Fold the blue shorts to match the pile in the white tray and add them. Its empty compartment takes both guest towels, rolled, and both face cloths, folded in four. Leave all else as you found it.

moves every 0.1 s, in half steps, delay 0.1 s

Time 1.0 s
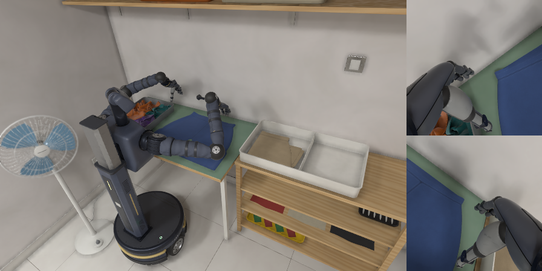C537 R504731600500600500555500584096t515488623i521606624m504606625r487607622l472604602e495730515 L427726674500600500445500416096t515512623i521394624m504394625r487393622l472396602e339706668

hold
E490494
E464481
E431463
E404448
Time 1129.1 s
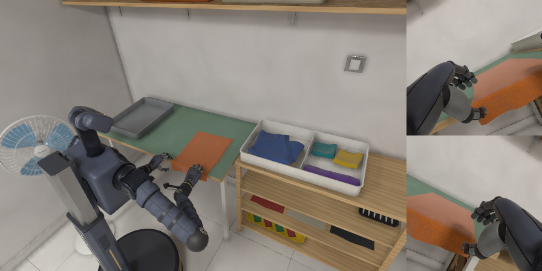C537 R460770512519564575535424556052t515514624i521580625m504581625r487581622l472583610e468737389 L420771537558564550465576445051t515486625i521420625m504420626r487419621l472418609e327761558

R489542486529500485500 L491540482526502482500e496514482
R493544491528500483500 L494544489525500483500
R495548494526500485500 L495548494525500483500
R495552497524500486500 L496550495524500486500
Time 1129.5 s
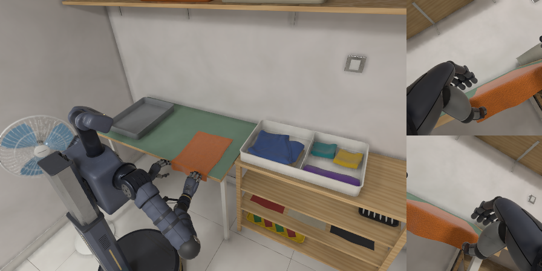C537 R458779510526544586525411538052t515514624i521580625m504580625r487581622l472583610e460747389 L419779535566544561476589462051t515486625i521420625m504420626r487419621l472418609e327764554

R496544498520500487500 L498544497519500488500
R499530498513498490500 L499532498512500493500
R499516498506498495500 L500516500508500497500
hold
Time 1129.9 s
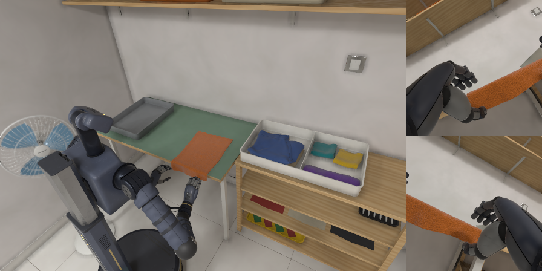C537 R458786510527533590518406529052t515514624i521580625m504580625r487581622l472583610e457753393 L418786534569533565482594472051t515486625i521420625m504420626r487419621l472418609e328767550

L500500500
hold
R501500502t500496500i500504500m500503500r500504500l500504500 Lt500503500i500496500m500496500r500496500l500496500
R504500505t500491500i500509500m500508500r500508500l501506500 L504500505t500512500i500488500m500488500r500488500l500489498
R507500509502502499500i500508500r500508500 L507502512502500499500t500514500i500486500m500486500r500486500l500488497
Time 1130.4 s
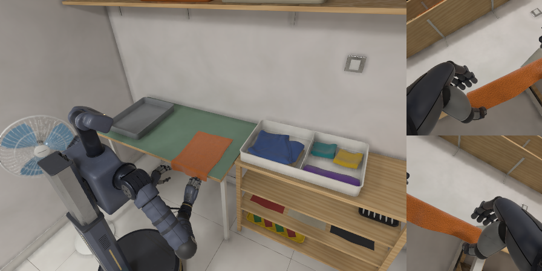C537 R458786510527533590518406529053t515513624i521581625m504581625r487581622l472584610e457753393 L418786534569533565482594472053t515487625i521419625m504419626r487419621l472416609e328767550

R510500515503502498500 L510504520503500498500
R512498519505500496500l499502499 L513504523505500496500l500496499
R513498520506500498500 L513504523505500496500
R513500520504500499500 L513504523503500498500
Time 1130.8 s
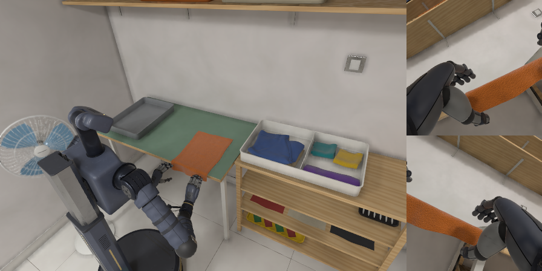C537 R460786513529530591516405526069t515505624i521589625m504588625r487589622l473589609e457755396 L421787538569530566483595474080t515500625i521406625m504406626r487405621l472404606e328766551

R512500521503500498500 L516502523503500498500
R512500521505500496500 L516502523505500496500
R513500520 L513502523
R513500520503500498500 L513502523503500498500
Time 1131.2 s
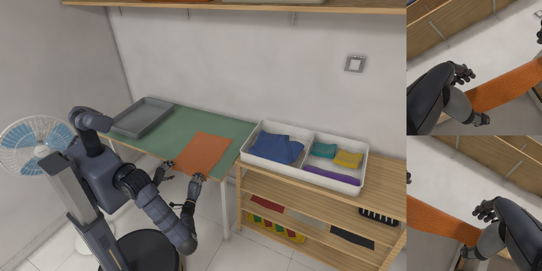C537 R463786517529526592515404523069t515505624i521589625m504588625r487589622l473587610e457757400 L424787543570527566486596477081t515501625i521406625m504405626r487405621l472404607e330765552

R513500520 L514502524
R513500520503500498500 L516502523502500499500
R513500520 L516502523502500499500
R512500521502500499500 L513500523503500498500
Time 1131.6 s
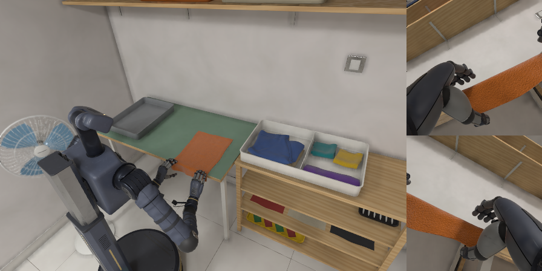C537 R466786522530524592513403521069t515505624i521589625m504588625r487589622l473587610e457759404 L427788548570524567487597478081t515501625i521406625m504405626r487405621l472404607e332764553

R512500521502500499500 L513500523
R513500520 L513502523503500500500
R513500520502500499500 L514502524503500500500
R510500520504500499500 L514500524502500499500
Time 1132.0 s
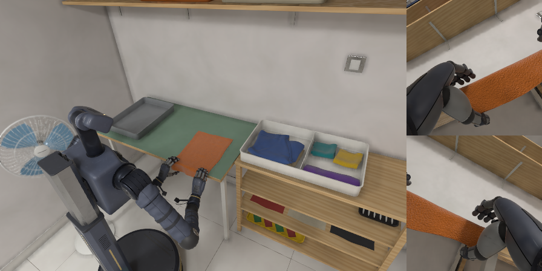C537 R469786526530523593512403520069t515505624i521589625m504588625r487589622l473587610e458761408 L430788553570522567488597480081t515501625i521406625m504405626r487405621l472404607e333764554

R510500515 L512500519502500499500
R506500511 L507500512
hold
hold
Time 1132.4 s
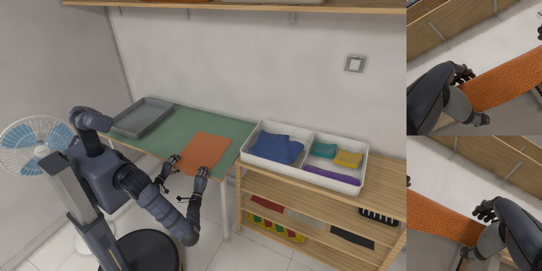C537 R471786530530521593512402518069t515505624i521589625m504588625r487589622l473587610e458762412 L433788557571521568489598482081t515501625i521406625m504405626r487405621l472404607e335763554

hold
L500500500
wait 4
R501500502t500496500i500505500m500505500r500505500l500507498 L500500500502500499500t500506500i500494500m500494500r500494500l500496498
R501500502502500499500t500490500i500510500m500510500r500510500l500509497 Lt500509499i500494501m500491500r500492500l500493497
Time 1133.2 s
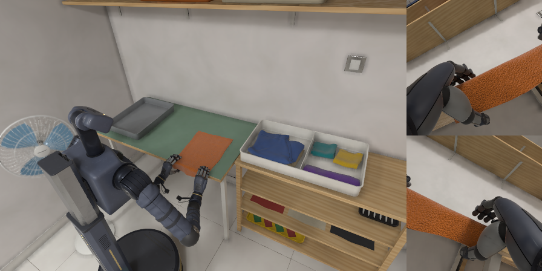C537 R471786530530521593512402518071t515504624i521590625m504589625r487590622l473588609e458762412 L433788558571521568489598482084t515503625i521404625m504404626r487403622l472403606e335763554

L501500502r500493500
R501502502l499507497 L501500502502500499500i500497499r500496500
R501502502502500499500
L501500502502500499500i500497499
